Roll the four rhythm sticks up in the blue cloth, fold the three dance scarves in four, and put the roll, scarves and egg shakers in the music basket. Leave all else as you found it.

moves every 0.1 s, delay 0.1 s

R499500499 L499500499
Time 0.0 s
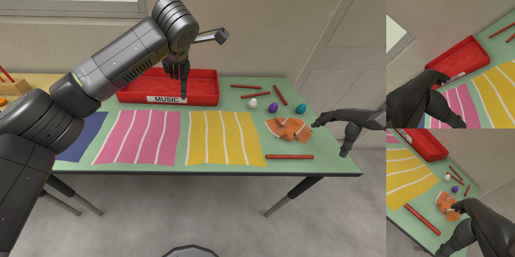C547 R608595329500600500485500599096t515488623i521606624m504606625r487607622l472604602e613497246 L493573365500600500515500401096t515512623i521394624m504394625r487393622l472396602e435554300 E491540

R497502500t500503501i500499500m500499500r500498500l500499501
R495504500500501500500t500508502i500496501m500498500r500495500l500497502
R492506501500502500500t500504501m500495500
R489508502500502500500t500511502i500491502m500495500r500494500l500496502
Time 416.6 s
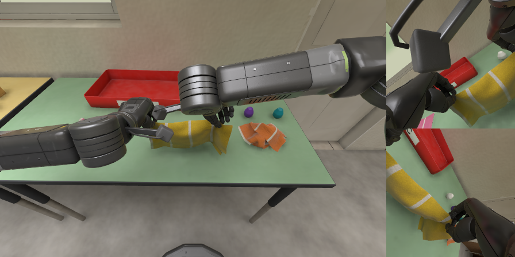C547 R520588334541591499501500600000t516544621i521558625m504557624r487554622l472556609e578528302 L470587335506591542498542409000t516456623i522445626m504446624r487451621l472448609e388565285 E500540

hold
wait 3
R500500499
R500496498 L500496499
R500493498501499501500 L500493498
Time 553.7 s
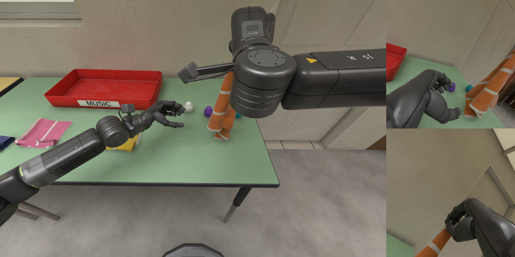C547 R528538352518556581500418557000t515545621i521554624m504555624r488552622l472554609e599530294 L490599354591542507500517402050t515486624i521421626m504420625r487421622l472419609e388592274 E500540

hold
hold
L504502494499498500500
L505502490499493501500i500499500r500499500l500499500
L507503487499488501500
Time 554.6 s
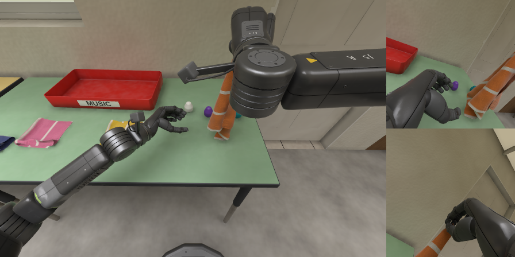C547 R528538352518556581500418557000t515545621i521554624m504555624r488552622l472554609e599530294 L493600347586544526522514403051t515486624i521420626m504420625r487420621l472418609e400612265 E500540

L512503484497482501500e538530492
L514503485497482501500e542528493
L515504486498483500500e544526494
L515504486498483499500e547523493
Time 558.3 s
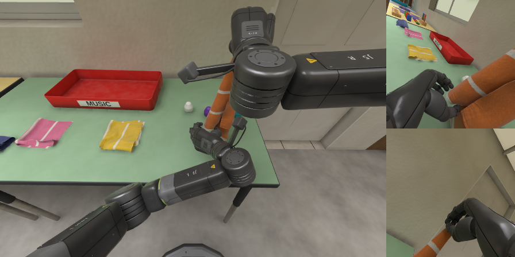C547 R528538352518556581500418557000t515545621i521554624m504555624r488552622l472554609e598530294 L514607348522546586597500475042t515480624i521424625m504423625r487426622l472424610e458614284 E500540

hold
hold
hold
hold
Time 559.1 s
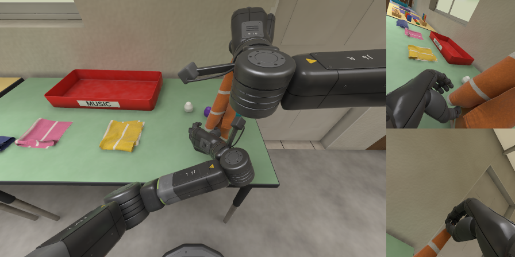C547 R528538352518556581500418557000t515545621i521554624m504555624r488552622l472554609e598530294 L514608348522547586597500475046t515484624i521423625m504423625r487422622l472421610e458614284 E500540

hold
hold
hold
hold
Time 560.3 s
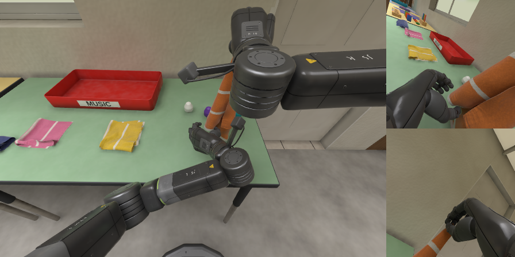C547 R528538352518556581500418557000t515545621i521554624m504555624r488552622l472554609e598530294 L514608348522547586597500475046t515484624i521423625m504423625r487422622l472421610e458614284 E500540

hold
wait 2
L501499499t500497500i500503500m500503500r500503500l500502500
L502497498t500496500i500502500m500501500r500506500l500505500e501494506
L502496497t500498500m500502500r500502500l500501500e500493507
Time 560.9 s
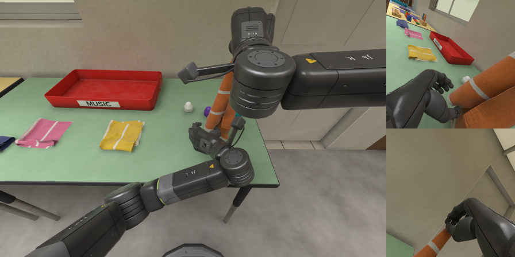C547 R528538352518556581500418557000t515545621i521554624m504555624r488552622l472554609e598530294 L514607348522547586597500475043t515483624i521424625m504424625r487424622l472422609e458613285 E500540

L502497498t500496500i500505500m500505500r500505500l500504500e500494506
L502498498t500496500r500505500l500504500e502498502
L502497498t500493500i500507500m500507500l500506500e504500499
L501498498t500496500i500505500m500505500r500505500l500504500
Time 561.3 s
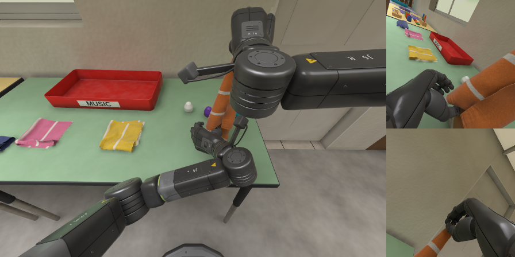C547 R528538352518556581500418557000t515545621i521554624m504555624r488552622l472554609e598530294 L515606348522547586597500475036t515479624i521428625m504428625r487429622l472426610e458612286 E500540

L501498498t500494500i500505500m500505500r500505500l500505500
L501499498i500505500m500505500r500505500l500505500
L501499498i500505500m500505500r500505500l500505500
Lt500496500i500505500m500505500l500505500
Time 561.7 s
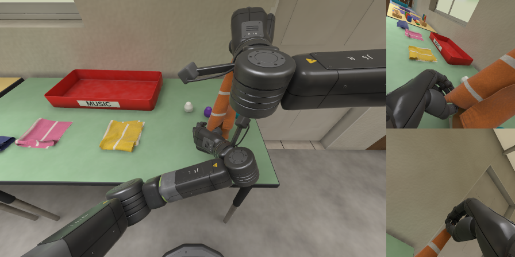C547 R528538352518556581500418557000t515545621i521554624m504555624r488552622l472554609e598530294 L516605347522547586597500475022t515472624i521435625m504435625r487436622l472433610e460612286 E500540

Lt500496500i500503500
Lt500496500i500504500m500504500r500504500l500504500
L500500500t499496500i500504500m500504500l500503500
Lt499496500i500503500
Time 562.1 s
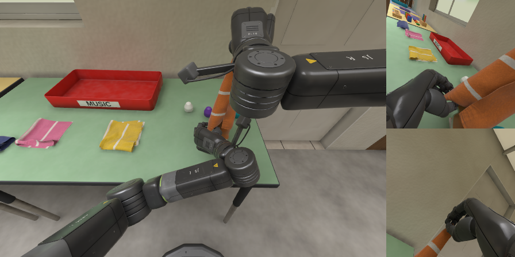C547 R528538352518556581500418557000t515545621i521554624m504555624r488552622l472554609e598530294 L516605347522547586597500475014t516468624i521440625m504440625r487439622l472437610e460612286 E500540

Lt500496499i500502499m500501499r500506500l500506500
L500500499t501492498i500504499m500502499r500506500l500507500
Lt501492497i500505498m500502499r500506500
hold
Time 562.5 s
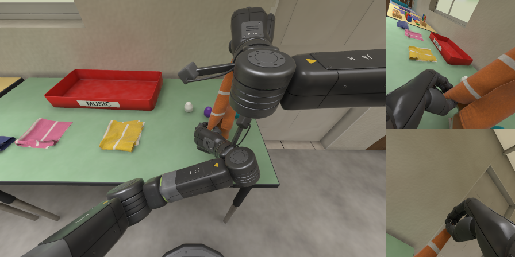C547 R528538352518556581500418557000t515545621i521554624m504555624r488552622l472554609e598530294 L516605347522547586597500475005t515463624i521443625m504443625r487445622l472443610e460612286 E500540

Lt500497499
hold
Li499502500
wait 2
Lm500501500
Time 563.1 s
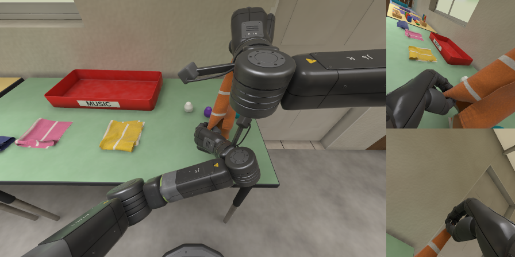C547 R528538352518556581500418557000t515545621i521554624m504555624r488552622l472554609e598530294 L516605347522547586597500475000t515460622i520445625m504444624r487448622l472446610e460612286 E500540

Lt501493498i500505498m500502500l501501500
Lt501492497
Lt501491497i500506498m500502499r500501500
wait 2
Lm500501500
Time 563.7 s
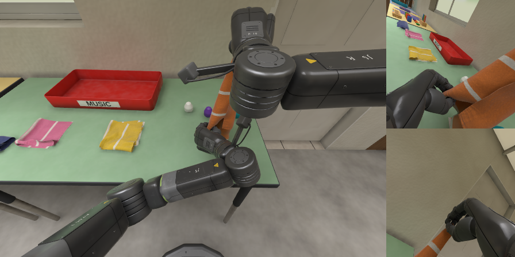C547 R528538352518556581500418557000t515545621i521554624m504555624r488552622l472554609e598530294 L516605347522547586597500475000t515458622i521445625m504447624r487449622l473447610e460612286 E500540

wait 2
Ll500501500
hold
L496499500500503500500m500501500
L492497500500507501500
L487495501499511502500r500501500
L484493501499513502500
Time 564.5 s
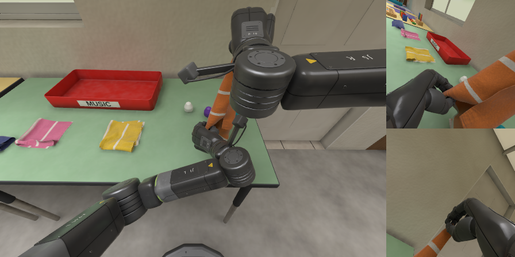C547 R528538352518556581500418557000t515545621i521554624m504555624r488552622l472554609e598530294 L515604347527547584595501469000t515458622i521445625m504447624r487449622l473448610e457612286 E500540

R500501499500500501500 L482491502499515502500m500501499
R500501500500499501500 L482491503500516503500
R501502500 L481491504500517504500
L480492504500517505500i499507498
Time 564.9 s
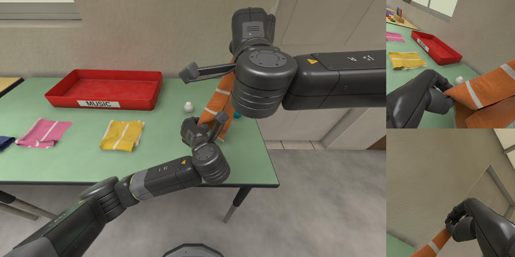C547 R528538352516557581500418557000t515545621i521554624m504555624r488552622l472554609e599530293 L508600348542549576586504449000t515458622i521445625m504447624r487450622l473448610e443612287 E500540

R501502500499499501500 L480492504499516507500
R501502501 L480492505499515508500
R502503502499499501500 L481492506500514509500t501491497
R502503503499499501500 L480493507500514510500i500507497e462481501
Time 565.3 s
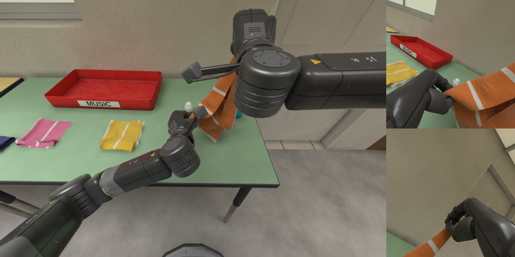C547 R528539353515558580501419558000t515545621i521554624m504555624r488552622l472554609e600531293 L501597350553555565572511432000t515458622i520445625m504447624r487450622l473448610e427609287 E500540

R502504504499499501500 L480492507500514510500e461478500
R502504504499498501500 L480491508499515510500m500502500
R502505504 L481492508499515509500
R503504504499499501500 L480491508500514510500
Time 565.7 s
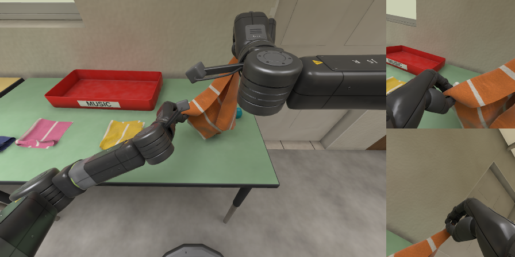C547 R529541355513559580500420559000t515545621i521554624m504555624r488552622l472554609e602533293 L493594353556563553554520419000t515458622i521445625m504447624r487450622l473448610e412601287 E500540

R503505504499498501500 L481489508501512511500l500501500
R503504504499498502500 L481486508502511512500
R504506505498497502500 L481484508502509513500
R504506506498497502500 L480482509503508515500
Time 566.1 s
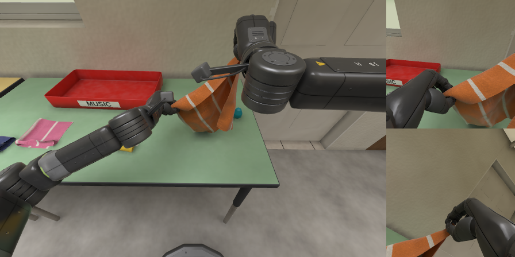C547 R530543357510561579501421561000t515545621i521554624m504555624r488552622l472554609e604534292 L486590356554571545536528411000t515458622i521445625m504447624r487450622l473449610e400592285 E500540

R505507506498497503500 L481479510504508516500
R504507506498497503500 L483478509504508515500
R504506507498497503500 L484477509504507515500e489472503
R504506507499497502500 L486475509504507515500
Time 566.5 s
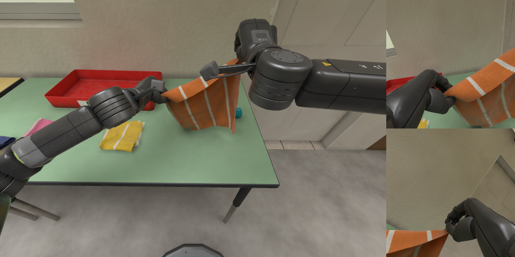C547 R532545360503564577501423564000t515545621i521554624m504555624r488552622l472554609e608538290 L477581360541580543517540410000t515458622i521445625m504447624r487450622l473449610e393579286 E500540

R504506507499497502500 L488474509504504514500
R503506507498498502500e504501497 L491475508503501513500
R503505507 L494474507503498513500
R502504506499499501500 L494472507503497512500
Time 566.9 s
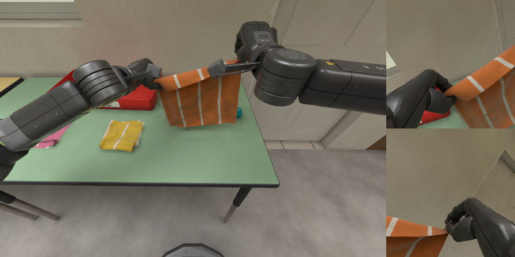C547 R533547363500565576501424565000t515545621i521554624m504555624r488552622l472554609e610539289 L473571364528585545507545411000t515458622i521445625m504447624r487450622l473449610e393572288 E500540

R502505506498498501500 L495471507503497512500
R502505507498498501500 L495470507504497512500
R503504506498499501500 L497471506504496511500e510476510
R502504505499499501500 L498473506503496510500
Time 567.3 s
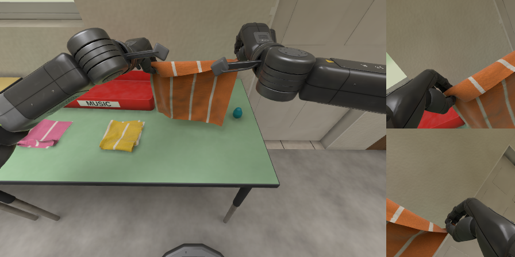C547 R534550366497567574500426567000t515545621i521554624m504555624r488552622l472554609e610540288 L470558367510586551502551414000t515458622i521445625m504447624r487450622l473449610e398561294 E500540

R501503504499499501500 L499477505502497508500
R501502504499499501500 L500482503502498506500
L500490501501499504500
hold
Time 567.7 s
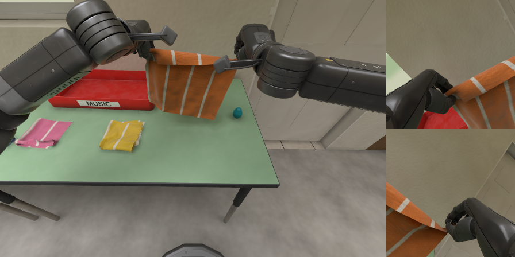C547 R534550368495568573500427568000t515545621i521554624m504555624r488552622l472554609e611541288 L469551369501585553501553415000t515458622i521445625m504447624r487450622l473449610e401556296 E500540

hold
hold
hold
hold
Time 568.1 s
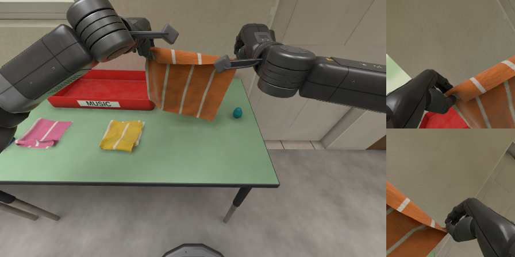C547 R534550368495568573500427568000t515545621i521554624m504555624r488552622l472554609e611541288 L469550369500585553500553415000t515458622i521445625m504447624r487450622l473449610e401555296 E500540

hold
R500501499
hold
hold
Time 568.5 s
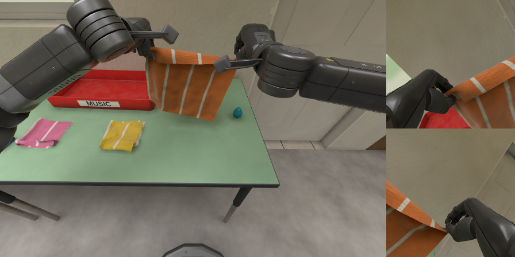C547 R534550368495568573500427568000t515545621i521554624m504555624r488552622l472554609e611541288 L469550369500585553500553415000t515458622i521445625m504447624r487450622l473449610e401555296 E500540

hold
hold
hold
hold
hold
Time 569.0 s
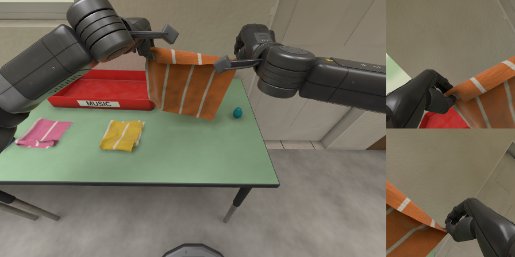C547 R534550368495568573500427568000t515545621i521554624m504555624r488552622l472554609e611541288 L469550369500585553500553415000t515458622i521445625m504447624r487450622l473449610e401555296 E500540

hold
hold
hold
R500502500499500500500 L500505500
R500504501498500500500 L500512501499500500500
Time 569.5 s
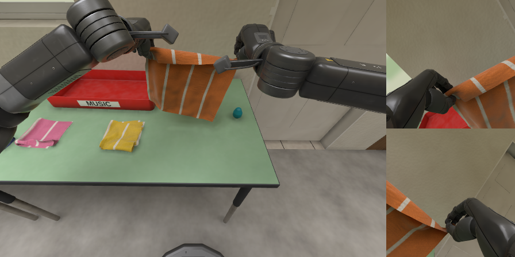C547 R534550368495568573500427568000t515545621i521554624m504555624r488552622l472554609e611541288 L469550369500585553500553415000t515458622i521445625m504447624r487450622l473449610e401555296 E500540

R499506503497500500500 L500518502498500500500
R499506504497500500500 L500521503497501500500
R498507504497500500500 L500524503497501500500
R498509504496500500500 L500527504497500500500
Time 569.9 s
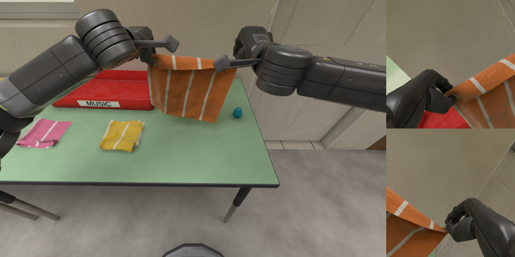C547 R534553370495571570500430571000t515545621i521554624m504555624r488552622l472554609e610541289 L469558371500587550499550413000t515458622i521445625m504447624r487450622l473449610e401559296 E500540

R498509504496500500500 L500527504497500500500
R498509504496500500500 L501527504496500500500e500508499
R498509504496500500500 L502527503496500500500
R498510504496500500500 L502526503496500500500
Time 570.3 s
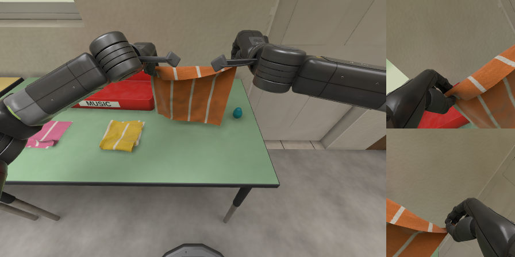C547 R533557372495575566500434575000t515545621i521554624m504555624r488552622l472554609e608542290 L470569372500589546499546411000t515458622i521445625m504447624r487450622l473449610e401563296 E500540

R498512503496500500500 L502527503496500500500
R498513501496500500500e498500502 L501526501497500500500
R499515495495500500500 L500524495497500500500
R500517488495500500500 L499523488496500500500
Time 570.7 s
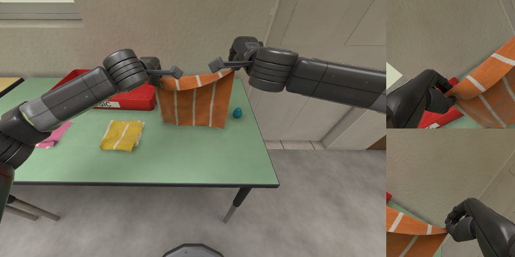C547 R532561373495579562500438579000t515545621i521554624m504555624r488552622l472554609e607542291 L470578373500591541499541409000t515458622i521445625m504447624r487450622l473449610e402567296 E500540

R500519483495500500500 L500521483497500500500e494506494
R500520482494500500500 L500520481498500500500
R500518481494500500500 L500519480498500500500
R500518480494500500500 L499518479
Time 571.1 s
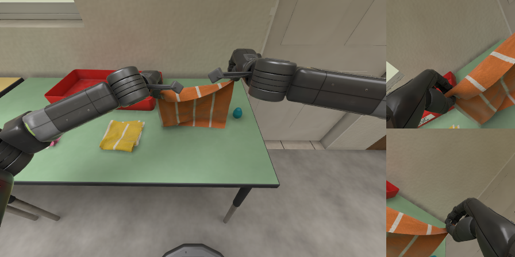C547 R532569367495583556500444583000t515545621i521554624m504555624r488552622l472554609e609544290 L470587368500593538499538407000t515458622i521445625m504447624r487450622l473449610e400570294 E500540

R500517478495500500500 L500518478498500500500
R500517478495500500500e504502497 L500517478498500500500
R500517479495500500500e504501497 L500517479
R500517480495500500500e502503498 L500518479498500500500
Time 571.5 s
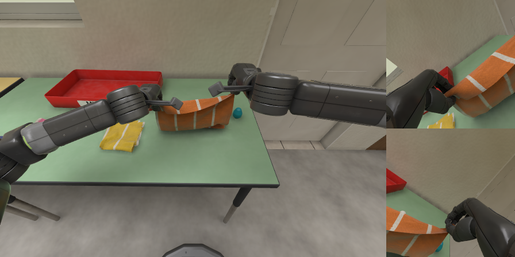C547 R532576359495587549500451587000t515545621i521554624m504555624r488552622l472554609e610545289 L470594359501594535500535406000t515458622i521445625m504447624r487450622l473449610e397574291 E500540

R500517479494500500500e502504498 L500518480
R499518479494500500500e501504499 L499518480
R499519480494500500500e502504499 L499519480498500500500
R500519480495500500500e501506499 L500518480
